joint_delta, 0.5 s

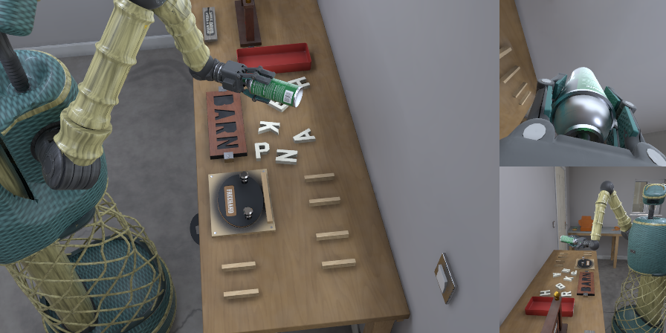R joints 145 -3 21 125 -104 -94 67, 690 -244 319, 52 -86 -1, 1 -1 100, 64. Torso joints 658. Camera 6 -1323 1470, 31 56 -77, 85 -53 -4

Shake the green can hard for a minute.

R508458576513581459516490
